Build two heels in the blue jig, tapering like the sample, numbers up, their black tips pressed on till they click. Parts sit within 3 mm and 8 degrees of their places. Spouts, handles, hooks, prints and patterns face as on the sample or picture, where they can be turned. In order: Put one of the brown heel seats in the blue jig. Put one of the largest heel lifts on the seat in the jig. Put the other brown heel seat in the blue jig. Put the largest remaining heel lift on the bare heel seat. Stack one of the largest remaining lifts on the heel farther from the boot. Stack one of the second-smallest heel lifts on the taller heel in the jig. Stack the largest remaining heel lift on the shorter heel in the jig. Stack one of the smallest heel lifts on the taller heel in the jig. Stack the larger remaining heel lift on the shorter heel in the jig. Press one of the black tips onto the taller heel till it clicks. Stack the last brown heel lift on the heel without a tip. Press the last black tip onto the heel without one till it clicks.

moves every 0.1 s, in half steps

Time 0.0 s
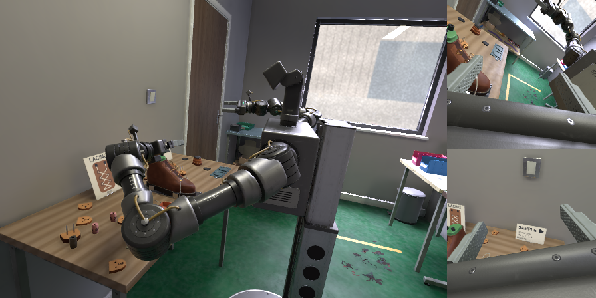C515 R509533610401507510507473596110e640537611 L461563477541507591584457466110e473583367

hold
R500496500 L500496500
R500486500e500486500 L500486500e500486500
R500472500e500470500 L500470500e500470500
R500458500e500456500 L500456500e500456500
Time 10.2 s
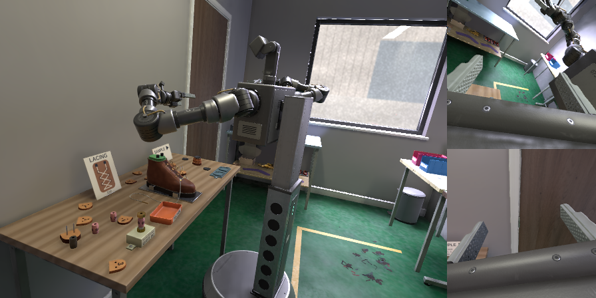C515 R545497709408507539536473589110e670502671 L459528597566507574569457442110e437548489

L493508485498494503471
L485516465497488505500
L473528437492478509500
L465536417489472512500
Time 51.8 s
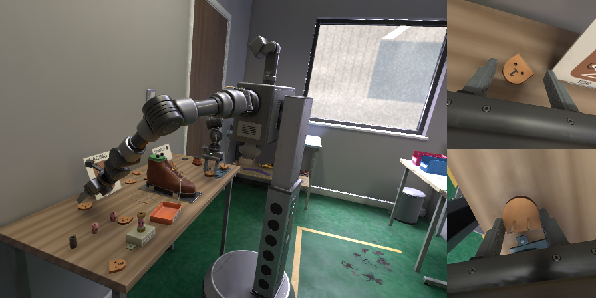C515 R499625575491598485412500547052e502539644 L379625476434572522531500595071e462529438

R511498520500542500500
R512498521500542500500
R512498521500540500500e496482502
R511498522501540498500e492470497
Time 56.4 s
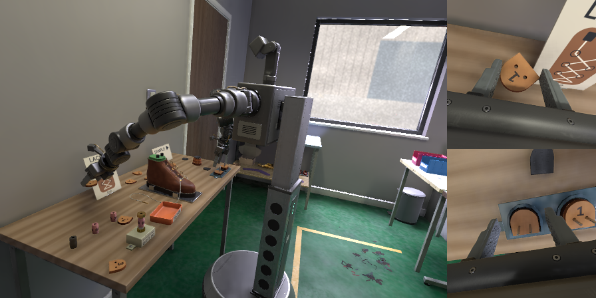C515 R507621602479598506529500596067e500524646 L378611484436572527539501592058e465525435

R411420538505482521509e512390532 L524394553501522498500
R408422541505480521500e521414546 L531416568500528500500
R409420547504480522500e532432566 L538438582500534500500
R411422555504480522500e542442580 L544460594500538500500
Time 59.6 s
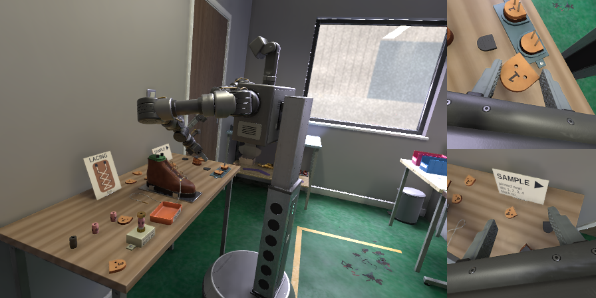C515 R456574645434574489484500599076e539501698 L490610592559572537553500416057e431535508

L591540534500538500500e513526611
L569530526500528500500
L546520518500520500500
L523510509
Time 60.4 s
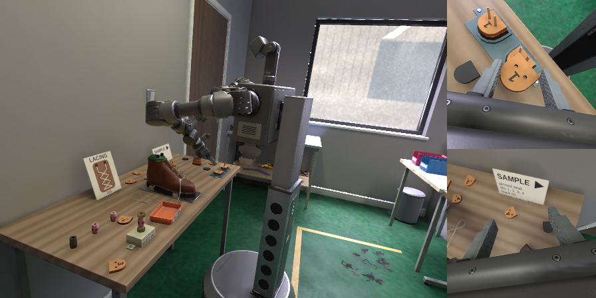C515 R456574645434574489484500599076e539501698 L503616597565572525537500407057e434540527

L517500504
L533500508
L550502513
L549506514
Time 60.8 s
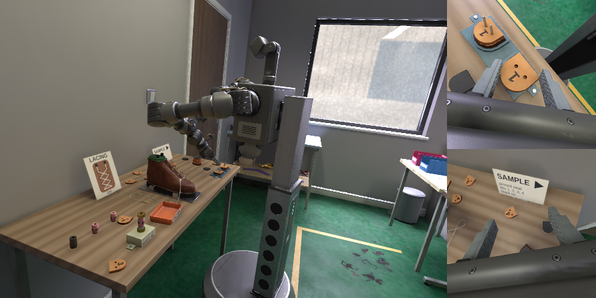C515 R456574645434574489484500599076e539501698 L509616599565572525537500407057e435542530

L538510509
L518516505
L504516501
L500516500
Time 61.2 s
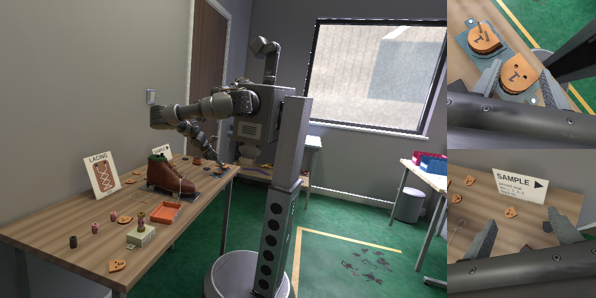C515 R456574645434574489484500599076e539501698 L514619600565572525537500407057e437546534

L500516500
L500518500500500500507
L500526500
L500534500
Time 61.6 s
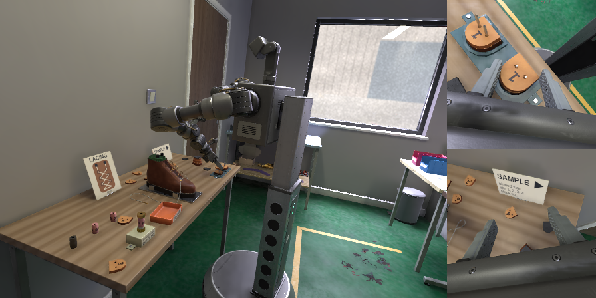C515 R456574645434574489484500599076e539501698 L514624600565572525537500407058e438548534

L501536498
L501528498
L500516500
hold
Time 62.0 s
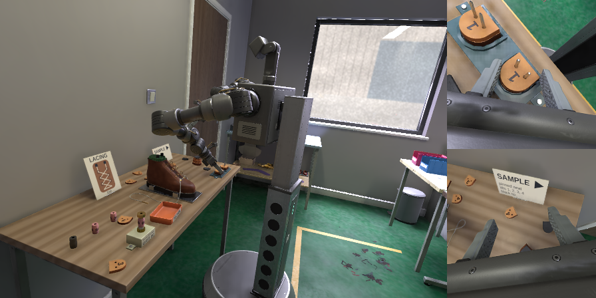C515 R456574645434574489484500599076e539501698 L514629600565572525537500407059e439552534

L500500500
hold
hold
L500500500500500500515
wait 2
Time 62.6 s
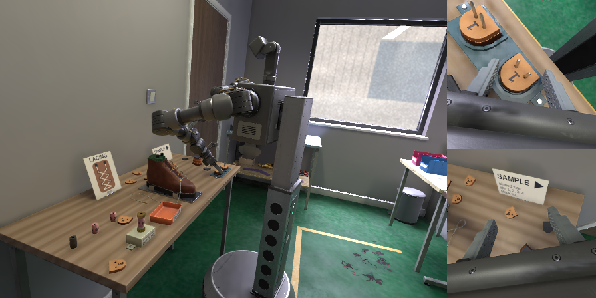C515 R456574645434574489484500599076e539501698 L513629600565572526537500407073e439552534

hold
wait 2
L498490499
L494470501500498500500
L474456506501490503500
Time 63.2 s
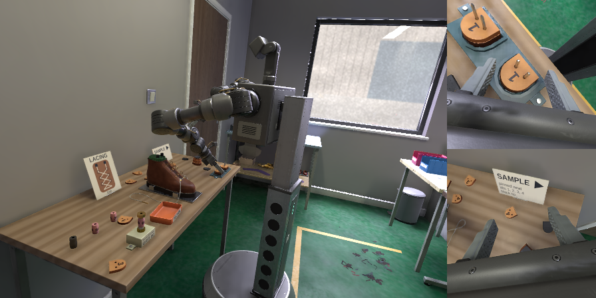C515 R456574645434574489484500599076e539501698 L513627600565572526537500407074e439550533

L443450512501478503500
L412452514498468503500
L393456514498462503500e475452441
L387462509498460503492
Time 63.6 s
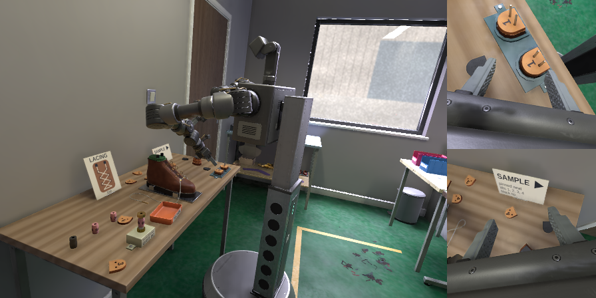C515 R456574645434574489484500599076e539501698 L498617603557574537554500416074e434542524

L381464503498458503500
L380464494498458503500
L381464486498458503500
L379464477495456504500
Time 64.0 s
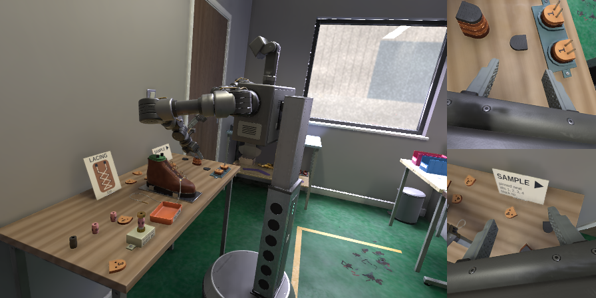C515 R456574645434574489484500599076e539501698 L475610602543575550575500434066e431535510

L382466469496456502500
L385466462496458502500
L387468453496458502500
L391466446495460504500e508466425
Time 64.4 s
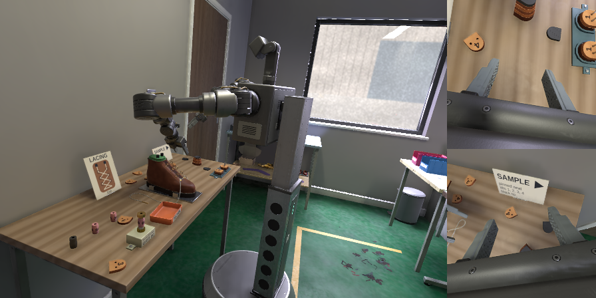C515 R456574645434574489484500599076e539501698 L452603595526577558591500459066e432530495

L395468437496458502500e512468423
L400468430496458502500e514466427
L404470424494458501500e520472426
L409470417494458501500
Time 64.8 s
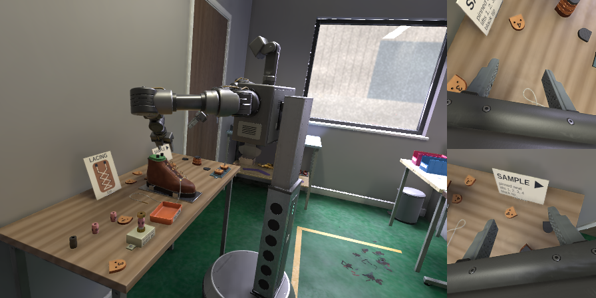C515 R456574645434574489484500599076e539501698 L432597581508579560599500486066e434523480

L418472411494460501500
L424474403496460499500
L427470398496458499500
L435474394496458499500
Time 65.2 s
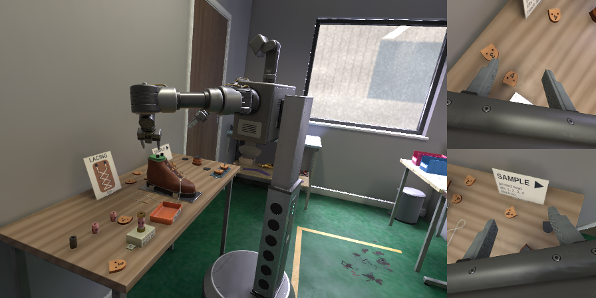C515 R456574645434574489484500599076e539501698 L416592563492581558599499514066e441520465

L444476391494458501500
L454484388496458499500
L459492384496458499500
L467504380495458497500
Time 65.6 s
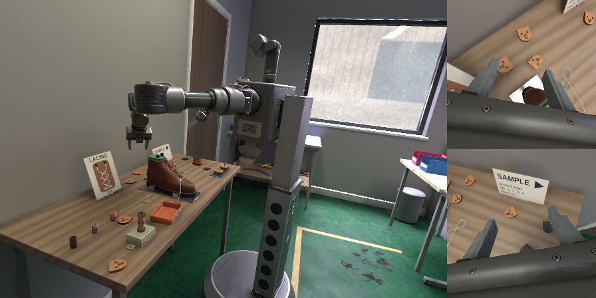C515 R456574645434574489484500599076e539501698 L407588541477583551591500542066e450518451

L475516378494458498500
L486530380495458497500
L493542383497460498500
L501550384497460498500
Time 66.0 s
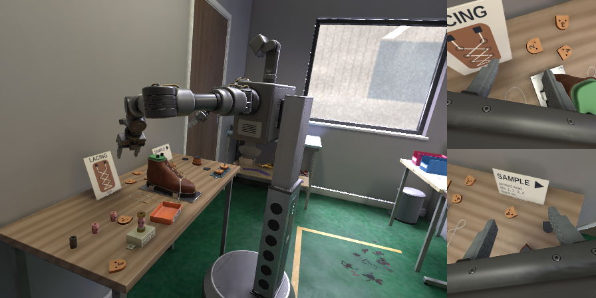C515 R456574645434574489484500599076e539501698 L403593517466585540576499566066e460519439

L509552385497462498500e559514451
L517554385497460498500
L522554388497460498500
L528552393498460496500e556500466
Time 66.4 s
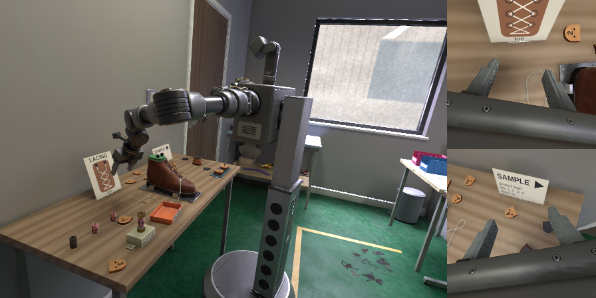C515 R456574645434574489484500599076e539501698 L405604495458586528555500583066e472521430

L535556393496460495500e554502467
L543556396498460496500
L547556397498460496500
L552556400498462496500
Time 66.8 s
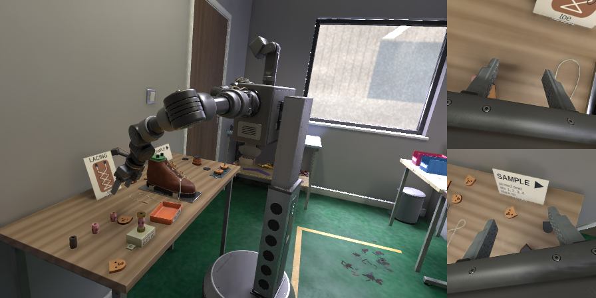C515 R456574645434574489484500599076e539501698 L413615474454588515531500595066e482521424

L556554405498462496500e543496481
L552546422498468496500e535500488
L540534442499474497500
L523520470500484500500
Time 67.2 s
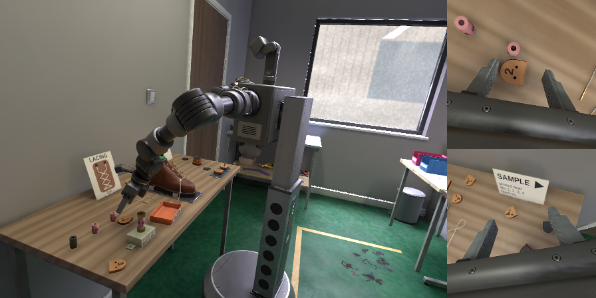C515 R456574645434574489484500599076e539501698 L423624458454589504509500600066e489520421

L512510486
hold
hold
hold
L493514503
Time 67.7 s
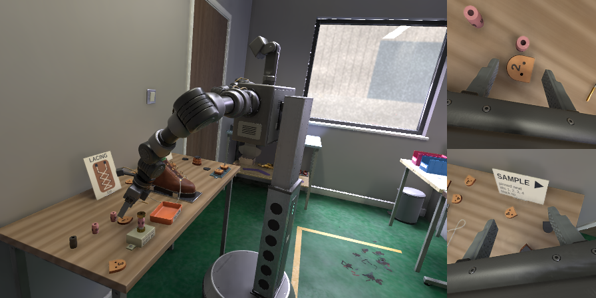C515 R456574645434574489484500599076e539501698 L424625456454589503506500600066e489520421

L487530501
L484540501
L487536501
L494528501
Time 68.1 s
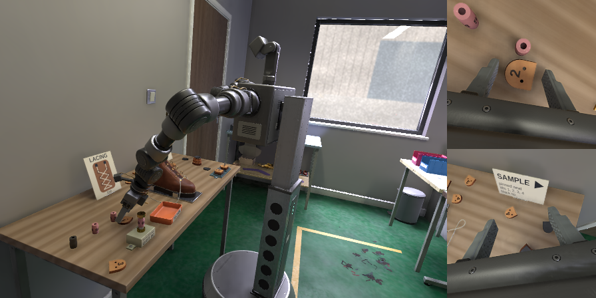C515 R456574645434574489484500599076e539501698 L422632457454589503506500600066e483522424

L500520500e475502512
L500510500
hold
hold
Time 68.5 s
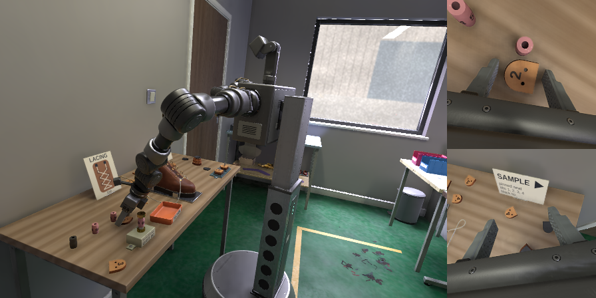C515 R456574645434574489484500599076e539501698 L422634456454589503506500600066e480522425

L500500500500500500478
hold
hold
hold
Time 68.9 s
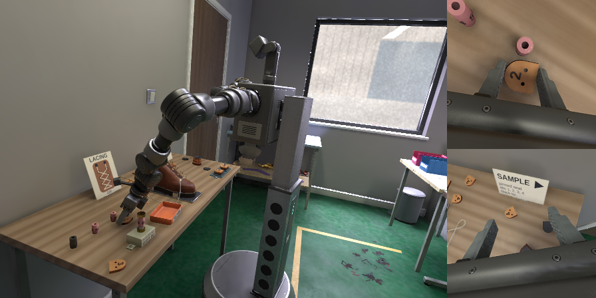C515 R456574645434574489484500599076e539501698 L422634456454589503506500600047e480522425

hold
hold
L500480500500500500490
L501458503500502500490
L496430512500504500490
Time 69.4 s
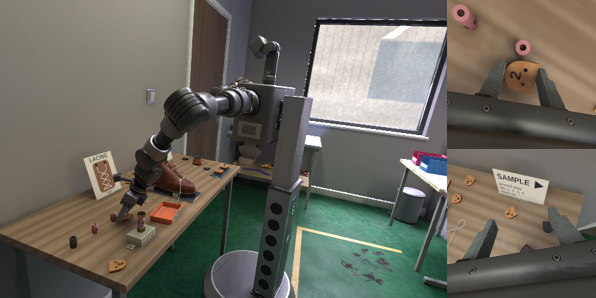C515 R456574645434574489484500599076e539501698 L422629457454589503507500600046e482521424

L492416526500510500500
L481416555500520500500
L475430582498530499500
L471438604499538497500
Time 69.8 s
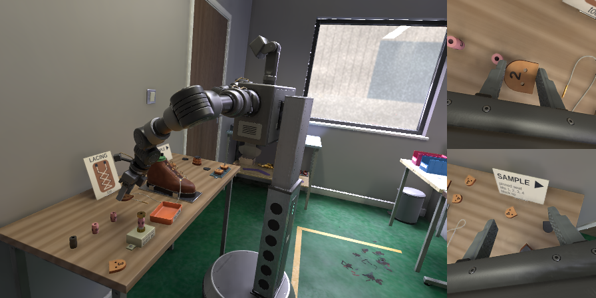C515 R457574645434574489484500599076e539501698 L419615466455589508519500598045e486518422

L475442609501540498500
L480440610500538500500
L487438610500538500500
L493438612500538500500
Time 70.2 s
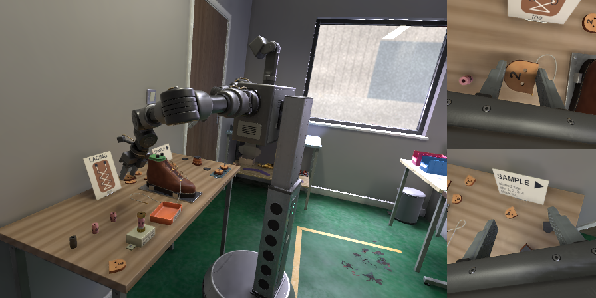C515 R456574645434574489484500599076e539501698 L414602490460589521546500589045e477519427

L496440611500538500500
L500440612500536500500
L506438611501536498500
L512440613501536498500
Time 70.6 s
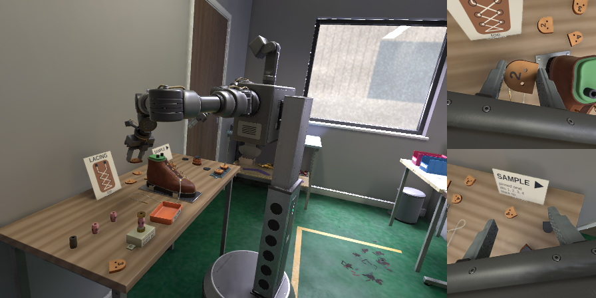C515 R456574645434574489484500599076e539501698 L414592509465589529565500576045e465520435

L517448612500536500500
Re500502500 L526464618500536500500e432488567
L530480621500538500500e433486575
L538490621500538500500
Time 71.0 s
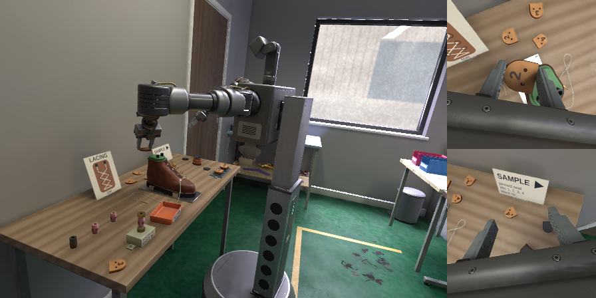C515 R456574645434574489484500599076e539501698 L420584535475589537583500555045e452518448

L544496618500536500500
L551500616500536500500
L556504612501534498500
L563512609503534499500
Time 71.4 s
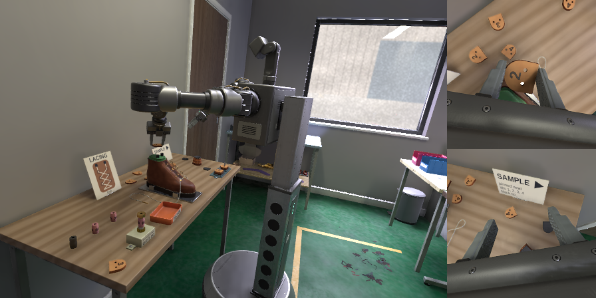C515 R456574645434574489484500599076e539501698 L430584557485589542594500534045e440518465

L567520607503532499500e457506594
L571528601500532500500e462512597
L573528595500530500500e470514603
Re498492496 L581532590500530500500
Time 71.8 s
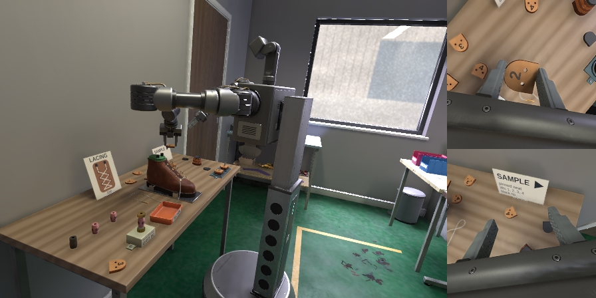C515 R456574645434574489484500599076e539501698 L442589575493589545599500516045e433520485

L583530587500528500500
L589532582500526500500
L592534578500524500500
L597534575501524498500
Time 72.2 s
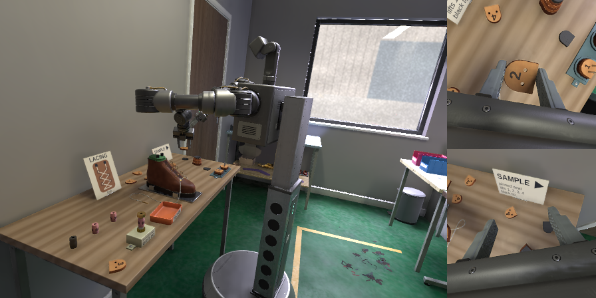C515 R456574645434574489484500599076e539500698 L461596593502589545600500496045e430525506

L600534570501524498500
L603536562500522500500
L605538556502520501500
L606538551502518501500
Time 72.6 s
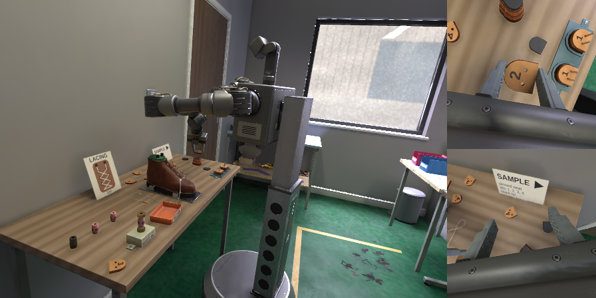C515 R456574645434574489484500599076e539500698 L481603605508589544598500481045e433532528

L609538546500516500500
L609538539500516500500e542534600
L611540533500514500500
L610540528501512498500
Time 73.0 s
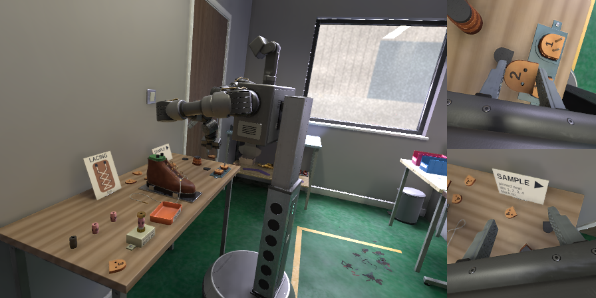C515 R456574645434574489484500599076e539500698 L500610612512589543596500472045e441540548

L606538520500510500500
L581530513500508500500
L558520508500506500500
L529510503
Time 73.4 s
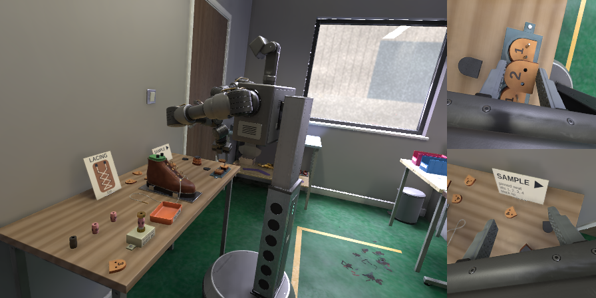C515 R456574645434574489484500599076e539500698 L518617616515589542594500466045e450547560

hold
hold
hold
hold
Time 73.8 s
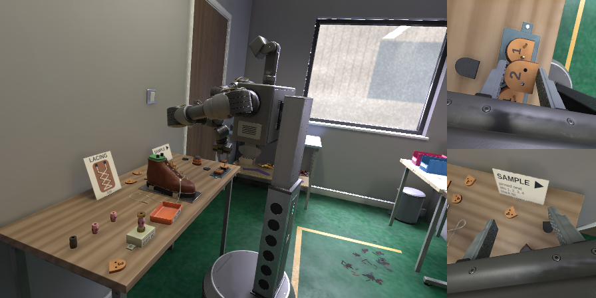C515 R456574645434574489484500599076e539500698 L518617616515589543594500466045e451548561

L504500515
L508500530
L512502545
L511504547
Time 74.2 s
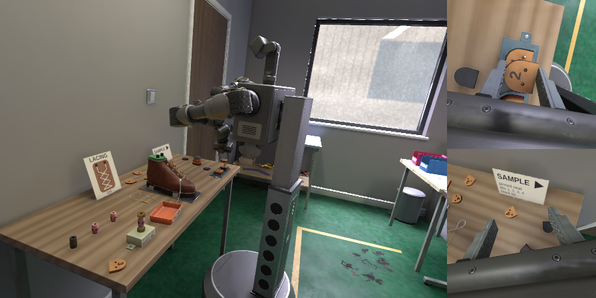C515 R456574645434574489484500599076e539500698 L519617622515589542594500466045e453548564

L509510536
L506514519
L503516507
L500514500
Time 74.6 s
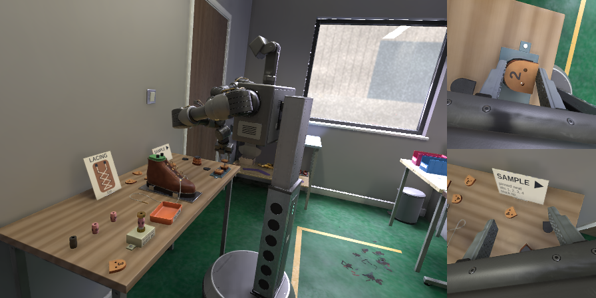C515 R456574645434574489484500599076e539500698 L521620626515589542594500466045e456550567

L498514499
L500516500500500500508
L500522500
L500528500
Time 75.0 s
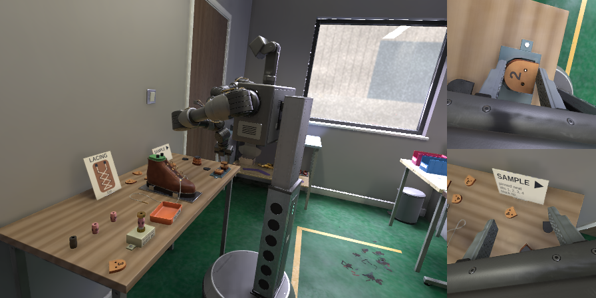C515 R456574645434574489484500599076e539500698 L520624626515589542594500466046e456552565

L500526500
L501522498
L501512498
hold
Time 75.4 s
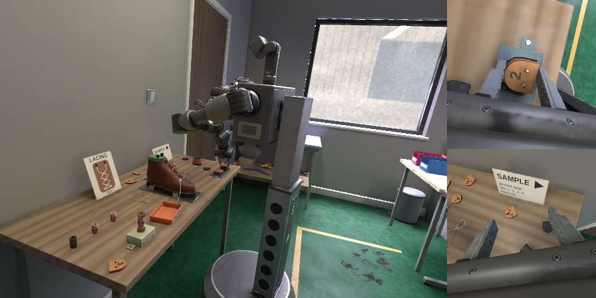C515 R456574645434574489484500599076e539500698 L520627626515589542594500466047e457556564

hold
L500500500
hold
L500500500500500500514
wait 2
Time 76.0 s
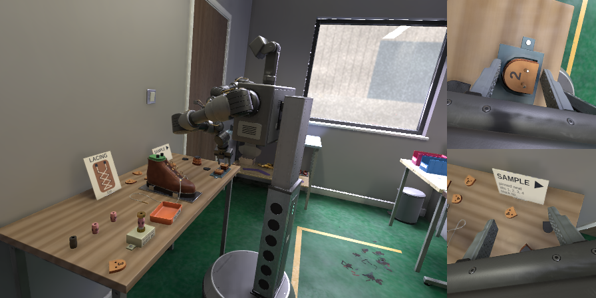C515 R456574645434574489484500599076e539500698 L520627626515589542594500466060e457556564

hold
L498490499
L495472497502498501500
L482454495503492499500
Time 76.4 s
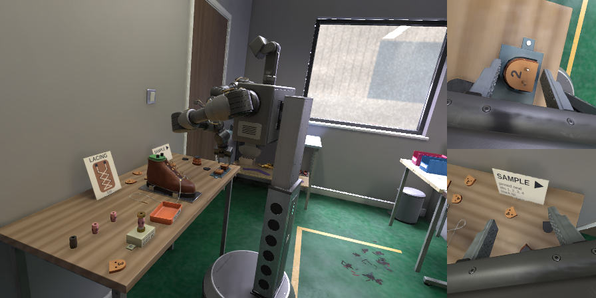C515 R456574645434574489484500599076e539500698 L520624625515589543594500467061e456554564

L462446488503482499500
L440450481504470498500
L428466474504464498500
L419480473506462499513
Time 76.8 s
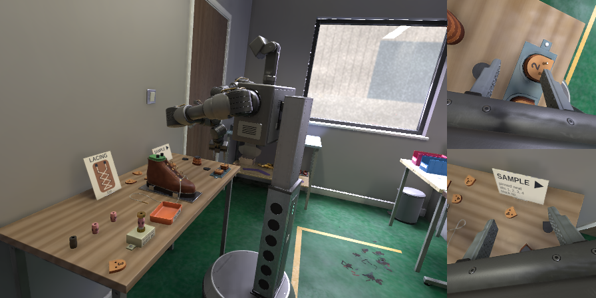C515 R456574645434574489484500599076e539500698 L510616622508588547599500484061e450548560

L417490472504460501500
L417494472504460501500
L419498473504460501500
L416498471506460502500e475486458
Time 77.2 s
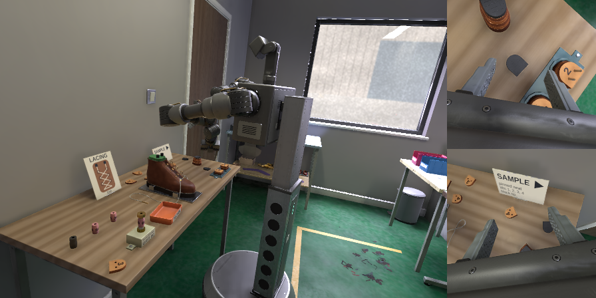C515 R456574645434574489484500599076e539500698 L494614617495586551599500511074e444545551

L417498469506460502500
L417498469506460502500
L418500470506460502500
L417502469505460503500e485476475
